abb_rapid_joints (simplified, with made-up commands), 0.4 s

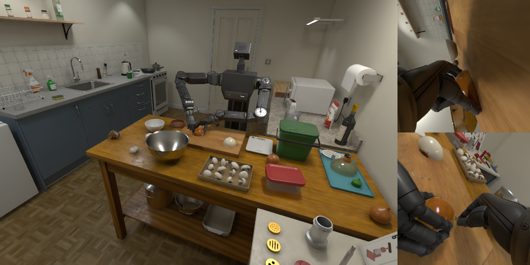R joints 99 51 -123 96 88 -27 9, 569 -210 67, 0 0 -100, 79 61 1, 0, tips 12 34 106, 15 43 106, 5 37 62, -8 34 55, -18 33 49. L joints 56 8 -87 91 3 -40 -5, 517 -180 48, 82 -11 -56, 10 99 -5, 70, tips 11 7 104, 18 -74 105, 3 -77 105, -11 -75 102, -23 -72 92. Torso joints 790. Base. Camera 1723 242 693, -84 -30 -46, -35 94 3
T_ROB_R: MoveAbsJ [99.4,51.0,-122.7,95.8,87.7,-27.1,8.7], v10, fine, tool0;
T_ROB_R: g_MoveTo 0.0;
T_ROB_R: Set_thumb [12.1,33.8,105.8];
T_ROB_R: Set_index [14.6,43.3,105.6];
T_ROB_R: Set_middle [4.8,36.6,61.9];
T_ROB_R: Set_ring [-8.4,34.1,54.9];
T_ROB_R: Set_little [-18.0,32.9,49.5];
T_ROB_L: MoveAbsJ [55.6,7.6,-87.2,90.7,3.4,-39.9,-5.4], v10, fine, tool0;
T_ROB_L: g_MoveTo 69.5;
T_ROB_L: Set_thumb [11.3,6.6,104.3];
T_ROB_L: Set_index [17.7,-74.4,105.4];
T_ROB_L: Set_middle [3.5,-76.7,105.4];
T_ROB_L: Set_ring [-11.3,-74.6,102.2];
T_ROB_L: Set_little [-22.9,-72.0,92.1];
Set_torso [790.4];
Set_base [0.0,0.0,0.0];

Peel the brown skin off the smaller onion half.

T_ROB_R: MoveAbsJ [102.0,50.9,-123.7,97.0,88.3,-27.9,9.7], v30, fine, tool0;
T_ROB_R: Set_thumb [14.1,51.7,100.0];
T_ROB_R: Set_index [16.4,27.4,99.6];
T_ROB_R: Set_middle [5.6,36.7,56.7];
T_ROB_R: Set_ring [-8.4,34.1,51.9];
T_ROB_R: Set_little [-17.0,32.9,46.5];
T_ROB_L: MoveAbsJ [55.4,7.6,-87.2,90.5,3.2,-39.7,-5.3], v10, fine, tool0;
T_ROB_L: g_MoveTo 54.5;
T_ROB_L: Set_thumb [12.3,-6.3,107.1];
T_ROB_L: Set_index [17.4,-66.6,105.3];
T_ROB_L: Set_middle [3.4,-73.9,105.6];
T_ROB_L: Set_ring [-10.3,-72.6,102.2];
T_ROB_L: Set_little [-23.0,-71.4,92.1];
Set_torso [791.8];
